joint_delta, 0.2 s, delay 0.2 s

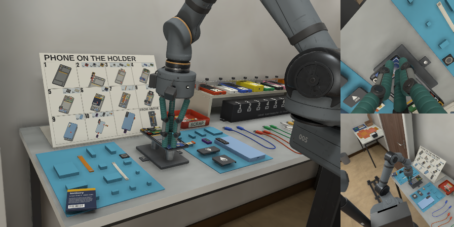R joints -13 74 32 115 -10 38 4, 379 -262 72, 1 -1 -100, 96 26 0, 12. Torso joints 744. Base. Camera 647 439 390, -34 -89 -30, -94 32 10

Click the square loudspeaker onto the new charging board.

R513477489476490542497525 B500500500
